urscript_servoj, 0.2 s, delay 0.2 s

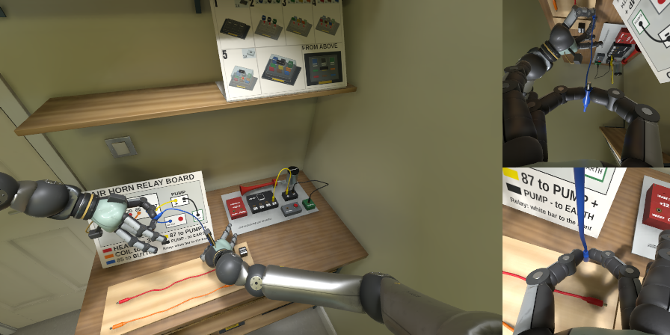R joints 30 21 -77 97 15 -57 127, 551 57 79, 70 26 -67, 47 -87 15, 4, tips 0 -12 144, 23 93 137, 0 10 146, -23 91 138. L joints 75 68 -78 109 -51 25 -35, 521 184 315, 11 -74 -66, 99 15 0, 4, tips 0 13 129, 23 -77 145, 0 -8 131, -23 -77 146. Torso joints 905. Base. Camera 138 -13 791, 75 -14 -64, -18 -98 0
servoj([0.5188, 0.3600, -1.3397, 1.6892, 0.2597, -1.0026, 2.2103]) # right
rq_move(247) # right
set_thumb([0.000, -0.012, 0.144]) # right
set_index([0.023, 0.093, 0.137]) # right
set_middle([0.000, 0.010, 0.146]) # right
set_ring([-0.023, 0.091, 0.138]) # right
servoj([1.3103, 1.1951, -1.3658, 1.9035, -0.8911, 0.4372, -0.6049]) # left
rq_move(247) # left
set_thumb([0.000, 0.013, 0.129]) # left
set_index([0.023, -0.077, 0.145]) # left
set_middle([0.000, -0.008, 0.131]) # left
set_ring([-0.023, -0.077, 0.146]) # left
set_torso([0.905])
set_base([0.000, 0.000, 0.0000])

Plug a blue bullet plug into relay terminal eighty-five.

servoj([0.5032, 0.4701, -1.2192, 1.7369, 0.2841, -1.0288, 2.2931]) # right
rq_move(255) # right
set_thumb([0.000, 0.006, 0.135]) # right
set_index([0.023, 0.084, 0.142]) # right
set_middle([0.000, -0.020, 0.128]) # right
set_ring([-0.023, 0.084, 0.142]) # right
servoj([1.2881, 1.0313, -1.3610, 1.8888, -0.8213, 0.3209, -0.5023]) # left
rq_move(255) # left
set_thumb([0.000, 0.009, 0.127]) # left
set_middle([0.000, -0.002, 0.127]) # left
set_base([0.000, 0.000, 0.0002])
